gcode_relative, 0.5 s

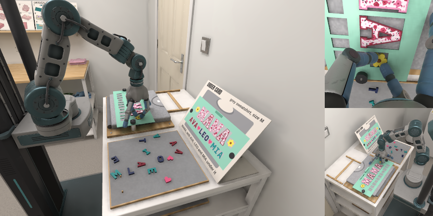R 405 -59 68, 0 0 -100, 76 -65 0, 12, tips 0 -15 157, 112 0 147, 0 16 158, -112 0 147. Base. Camera 307 -775 507, 26 83 -49, 96 -28 2

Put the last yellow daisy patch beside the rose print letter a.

G91 G1 X0.0 Y0.0 Z0.0 A0.0 B0.0 C0.0 S22.6
M100 (thumb) 0.0 -8.8 1.1
M100 (index) 11.4 0.0 -9.1
M100 (middle) 0.0 11.0 2.1
M100 (ring) -10.7 0.0 -8.5
